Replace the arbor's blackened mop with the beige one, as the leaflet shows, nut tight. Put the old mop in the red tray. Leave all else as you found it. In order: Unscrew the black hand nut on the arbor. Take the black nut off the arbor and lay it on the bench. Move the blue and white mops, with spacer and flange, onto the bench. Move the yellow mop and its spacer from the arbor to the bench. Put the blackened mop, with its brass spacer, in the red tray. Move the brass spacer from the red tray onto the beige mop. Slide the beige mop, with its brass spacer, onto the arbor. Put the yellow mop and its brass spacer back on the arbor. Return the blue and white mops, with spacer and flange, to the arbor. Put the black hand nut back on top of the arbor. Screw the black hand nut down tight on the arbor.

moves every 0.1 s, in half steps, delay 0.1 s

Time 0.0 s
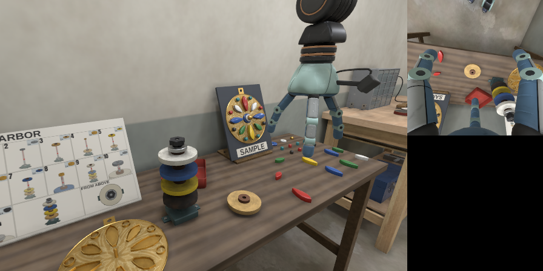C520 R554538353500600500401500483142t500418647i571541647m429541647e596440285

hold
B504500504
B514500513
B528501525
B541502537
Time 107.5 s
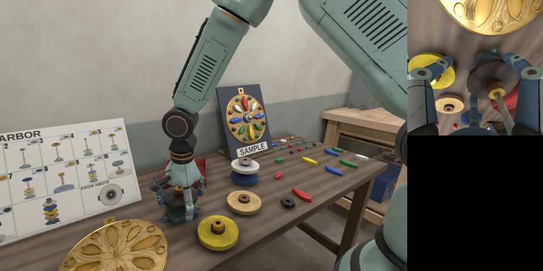C520 R484593368496599513466486593108t500445649i558529647m441528647e535459344

R498450502522500509500
R498442502516500507500
R500428502510500503500
R500416502
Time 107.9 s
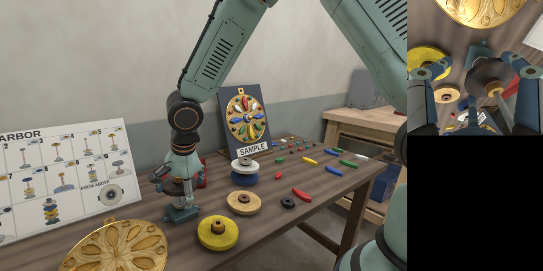C520 R483580369491596526467473590106t500445649i558526647m441525647e542452338

R500410500
R500410500
R500412502
R500416502
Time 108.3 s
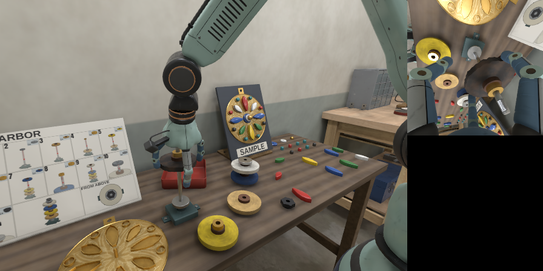C520 R483560369491596526467472590106t500445649i558525647m441525647e554445333

R500426500
R500434500
R500438500
R498438504
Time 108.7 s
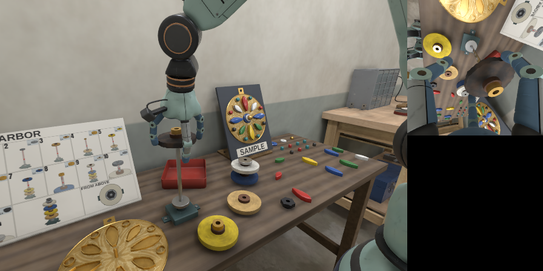C520 R483546369491596526467473590106t500445649i559525647m441525647e560442331

R499446516500496500500
R500456534500492500500
R499474564500488500500
R499490588500482500500
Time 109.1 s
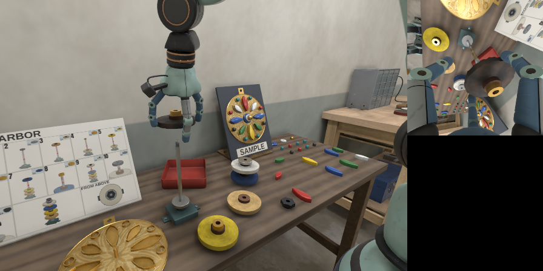C520 R483535377489596525462473588106t500445649i559525647m441525647e564441331

R497498602502478500500
R498500604502478500500
R498504606502478500500
R498510606502476500500
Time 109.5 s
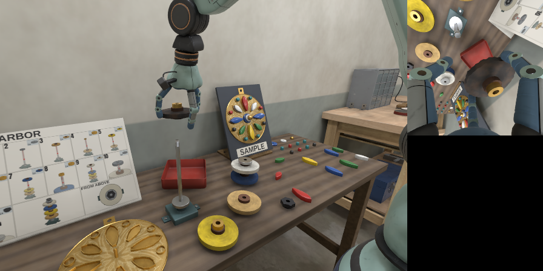C520 R483535397486596523449473582105t500445649i559525647m441525647e560443336

R497524602502474500500
R499540596502472500500
R498560582502480502500
R499578566502490502500
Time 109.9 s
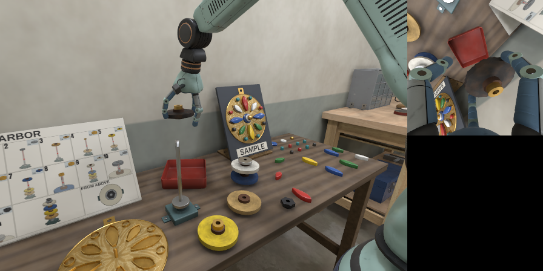C520 R482545421482596519433474570105t500445649i559525647m441525647e552453352

R501592548
R500600532
R499600514
R500598502
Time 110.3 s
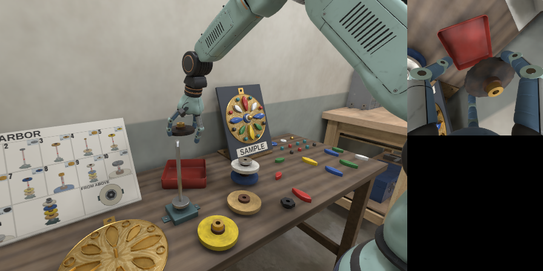C520 R482566429481596519432473568105t500445649i559525647m441525647e546462362

R500578498
R500554498
R500528498
hold
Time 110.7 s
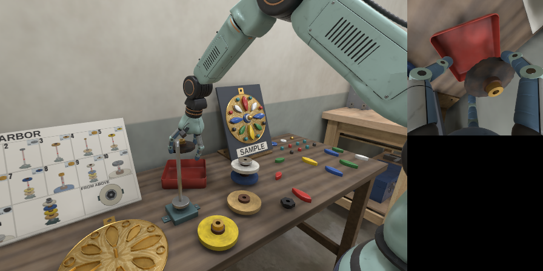C520 R482579429481596519432473568105t500445649i559525647m441525647e543467365

hold
hold
R500500500500498500500
hold
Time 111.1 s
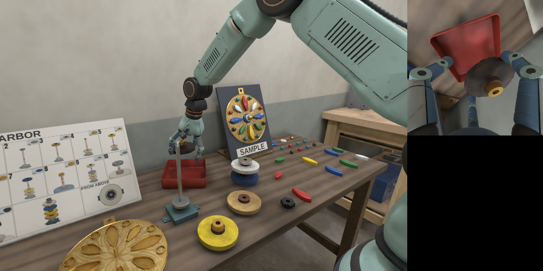C520 R482579429481596519432473568105t500445649i559525647m441525647e543467365

R498508498500498500500
R494520498500496500500
R494544498
R498564500
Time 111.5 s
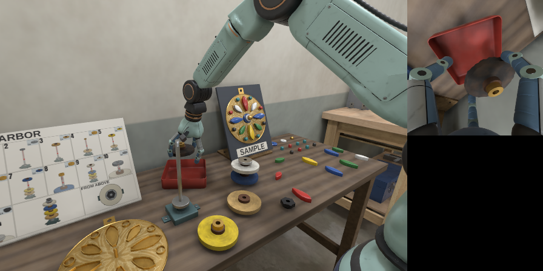C520 R481582429481596519430473567105t500445649i559525647m441525647e542469366

R500568500500500502500
R500562500500500500500
R498546502492500492500
R496532502483500485500
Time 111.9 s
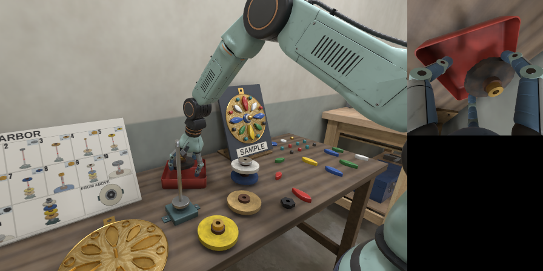C520 R481597429482597517430475567105t500445649i559525647m441525647e538476370

R498524502483500481500
R500522502485500483500
R498520502491500490500
R500518500i480495501m521495501
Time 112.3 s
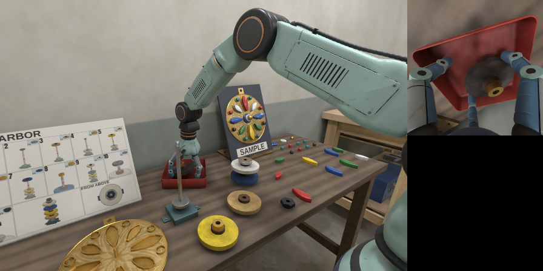C520 R481603429494600505428492569105t500445649i559525647m441525647e533487375

R502510498t500496500i485498502m516498502
R502504498t500488499i496505501m504505502
R502500498t500483498i504509499m496510500
R504500496t500486498i505510499m495510499
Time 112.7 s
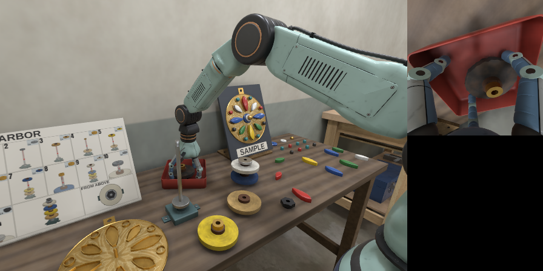C520 R482605428495600505428493569117t500435648i560529648m440529648e533489375

Ri505508498m495508498
R502500498i502505499m498506499
R502500498i500502500m500502500
Ri499500500
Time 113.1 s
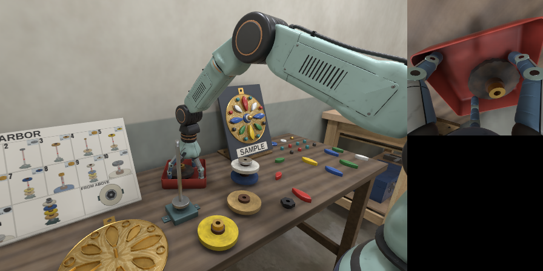C520 R482605428495600505428493569131t500427647i564537646m436537646e533488375

hold
hold
R500480500
R500458500
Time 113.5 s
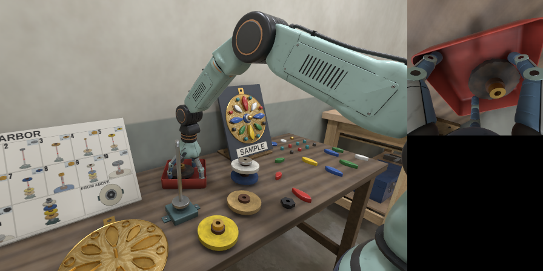C520 R482604428495600505428493569130t500427647i563537646m437537647e533488375

R498444502
R494440506t500506500i494496500m505497500
R481450517496500496500t500512500i489493500m510494500
R468468530494500492500i489493500m510494500
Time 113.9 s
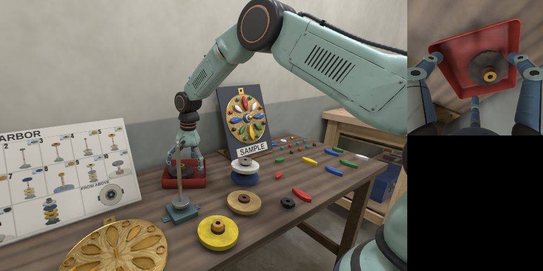C520 R480591430496600504428494569119t500432647i558533646m441534647e534483373

R466484534494500492500t500508500i489494500m510494500
R471490528494500494500t500505500i489494500m510494500
R485496515t500504500i489494500m510494500
R494500504t500506500i489494500m510494500
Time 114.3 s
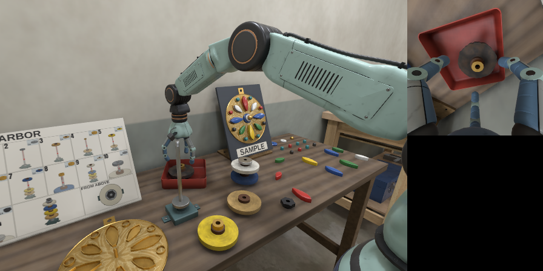C520 R474588435500600500428500569093t500441647i545526646m453527647e530494376

Rt500508500i489494500m510494500
Rt500509500i490494500m510494500
Rt500509500i490494500m510494500
Rt500511500i496497500m510494500
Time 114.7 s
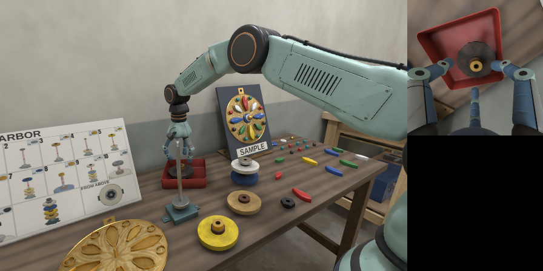C520 R474588435500600500428500569069t500451647i533519646m465520647e530494376

Rt500512500i496498500m505498500
Rt500512500i497498500m505498500
Rt500501500m503498500
Rt500505498i490494497m510494497
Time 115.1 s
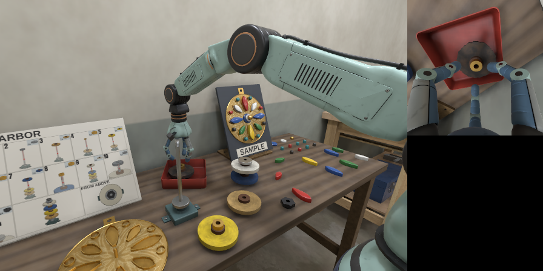C520 R474588435500600500428500569053t500463647i529517646m471517647e530494376

Rt500503499i498499499m503498499
Rt500502500i501501500m499501500
Rt500500501i503502502
R498506500t500503499i496498499m504498499
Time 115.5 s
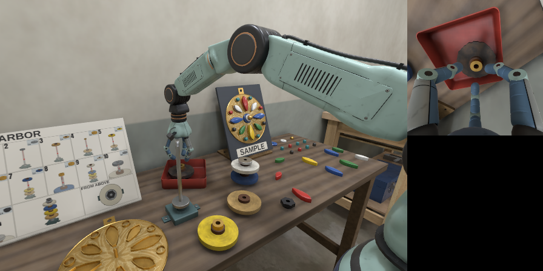C520 R474588435500600500428500569048t500465646i527516646m474515646e530494376

R498520502t500502501i501501501m498501501
R496532504t500503499i497498499m503498499
R496534502t500501501i504502501m496502501
R498532500
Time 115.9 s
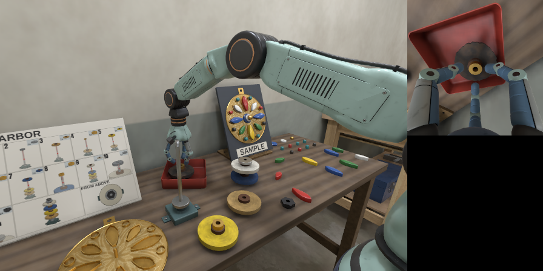C520 R474593436500600500428500569044t500468646i525515646m475515646e530497377

R500526500
R500518500
R500508500
hold
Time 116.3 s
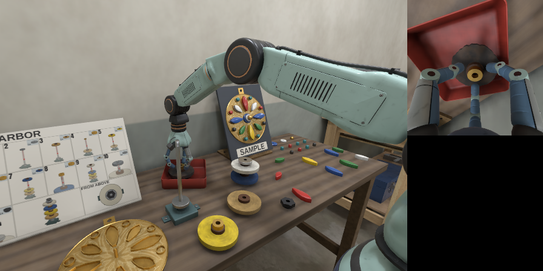C520 R474598436500600500428500569048t500468647i528516646m472516646e529500378

Rt500504500i497498500m503498500
Rt500512500i490494500m510494500
Rt500512500m510494500
Rt500506500i490495500m509494500
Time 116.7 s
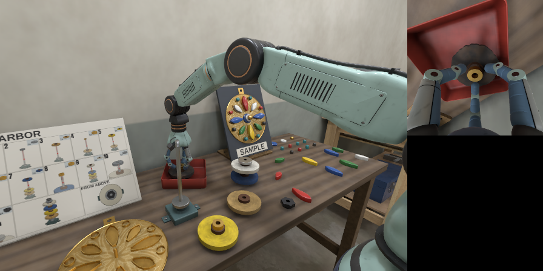C520 R474598436500600500428500569036t500475647i523513647m477513647e529500378

Rt500504500i496498500m505497500
Rt500503499i499499499m502499499
Rt500507497i494497497m507496496
Rt500509496i491495495m510494494
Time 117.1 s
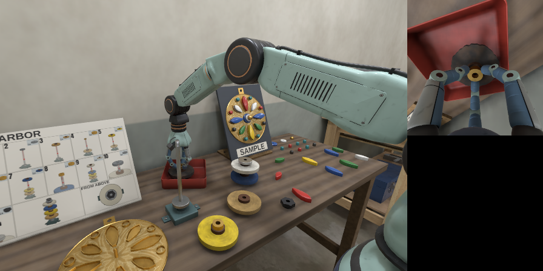C520 R474598436500600500428500569027t500479647i519511647m481511647e529500378

hold
R500484500m509494496
R500464500
R500454500
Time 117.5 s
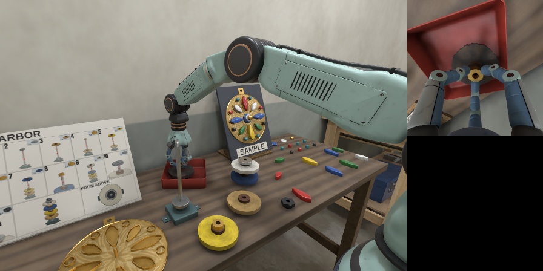C520 R474594436500600500428500569025t500481646i518510646m482511646e529498377

R500456500
R500470500
hold
hold
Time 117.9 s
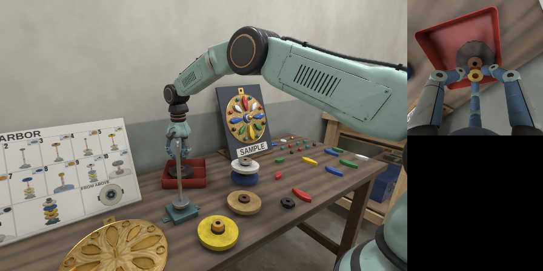C520 R474588436500600500428500569025t500481646i518510646m482511646e530494376

hold
R519500485500508500500
R540500466500516500500
R559498449500524500500
R573498436500530500500t500509496i490494495m511493494
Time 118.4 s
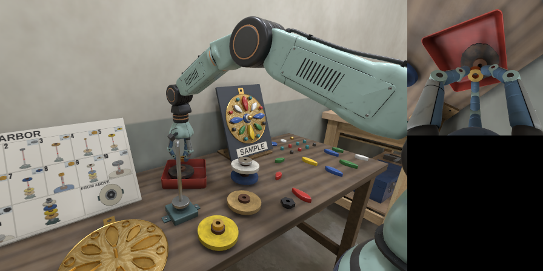C520 R478588432500600500432500573025t500481646i518510646m482511646e532488375

R580498430500532500500t500510496i488494495m512492494
R582498428498534498500t500511495i488493494m513492493
R582500430498534498500
R582500430498534498500
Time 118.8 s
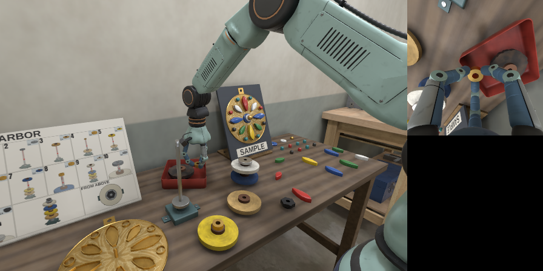C520 R497588415500600501455499589024t500481646i518510646m482511646e544467365

R580500430498532498500
R582500428498532498500
R582500430500532500500
R580500432500534500500
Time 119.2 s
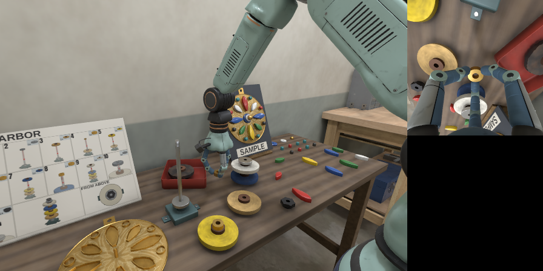C520 R515588400500600500478499598024t500481646i518510646m482511646e552456358

R571506438498532498500t500508496i490495495m510493495
R555514451498526498500t500509496i488494495m512492494
R536526468498516498500i490495495m510493495
R517534485t500507497i492496496m508494496
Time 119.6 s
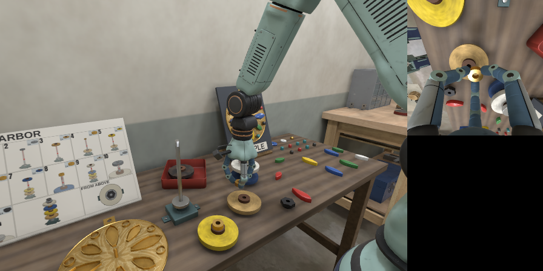C520 R528590388500600500498500600024t500481646i518510646m482511646e557452354

R506522496
R502508500m509494496
R500500500i492496497
hold
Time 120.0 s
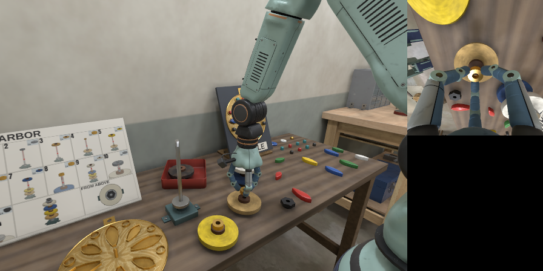C520 R531594386500600500501500600025t500481646i518510646m481510646e556454356

hold
R500508502
R500516502
R500516502
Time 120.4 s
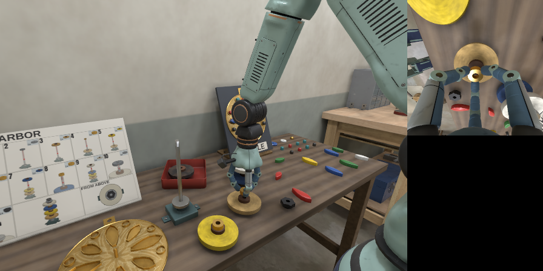C520 R531595386500600500501500600025t500481646i518511646m481511646e555454357

R500514502
R500512500
R500512500t500505498i494496497m507496497
R500508500t500502499i498499499m502499499
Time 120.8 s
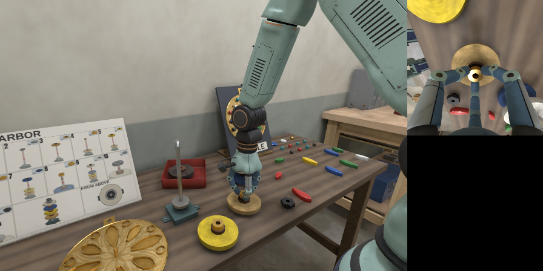C520 R531599387501600500501500600025t500481646i518511646m481511646e553457360

Rt500499500i501501500m499500500
Rt500497500i503502500m497502500
Rt500495500i504503500m496502500
Rt500489500i509505500m491505500
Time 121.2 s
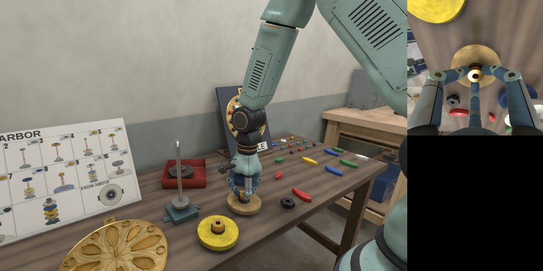C520 R531600387500600500501500600031t500478646i520512646m479512646e553457360

Rt500491500i507504500m494504500
hold
Ri501500500
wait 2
R500482500i500500501
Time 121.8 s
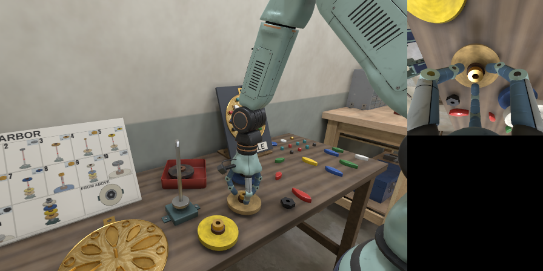C520 R531600387500600500501500600046t500469646i527515646m473516646e553457360

R500464498t500493501i506504501m494503501
R499468488504500502500t500481500i517510500m484509500
R501480476t500470500i526515500m474515500
R500492466506498500500t500464500i532518500m468518500
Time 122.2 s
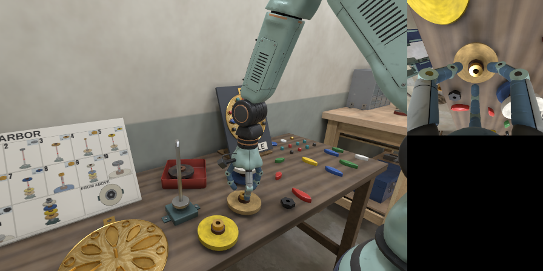C520 R531594386500600501501499600059t500462647i532519647m468519647e556453356

R500502462508498500500t500475500i525514500m475514500
R500504462508500500500t500486499
R500504466506500502500t500495499m495503499
R499504480
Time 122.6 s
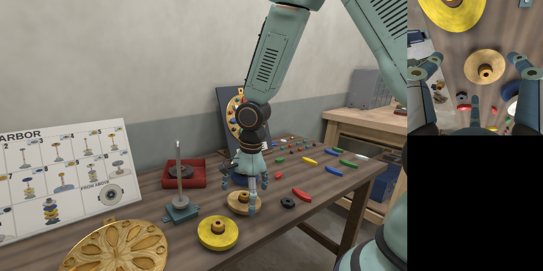C520 R531594377500600507500493600131t500426647i564537647m436537647e555450350

R500502494500500500500
hold
hold
R500500498
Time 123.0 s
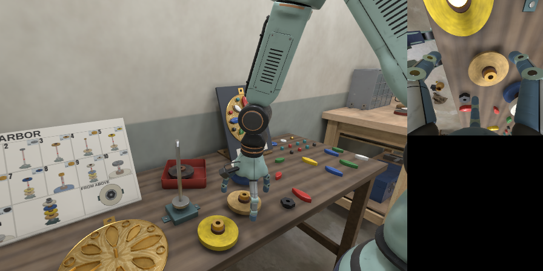C520 R531594375500600508500492600134t500425646i565537647m435537647e555450350

hold
R500500500
hold
R500504500
R500518500
R500534500500500498500
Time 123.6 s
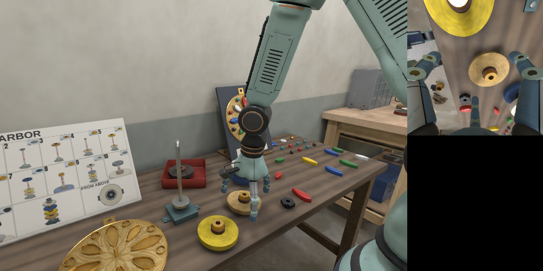C520 R531595375499600508500492600134t500425646i565537647m435537647e555450350

R500542502
R500540502
R500536500
R500526500
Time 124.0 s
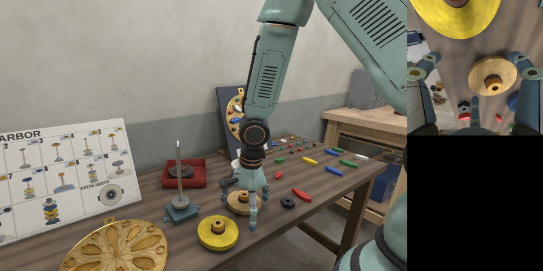C520 R531605375501600507500493600134t500425646i565537647m435537647e548458357

R500512500
R500504500
hold
Rt500508501i496498500m505497500
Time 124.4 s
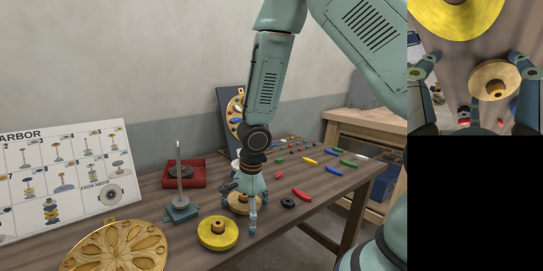C520 R531606375500600508500492600134t500425646i565537647m435537647e547459358

Rt500514500i491495499m510494500
Ri491495500m510494500
Ri495497500m498501500
Rt500495501i496499501m504499501
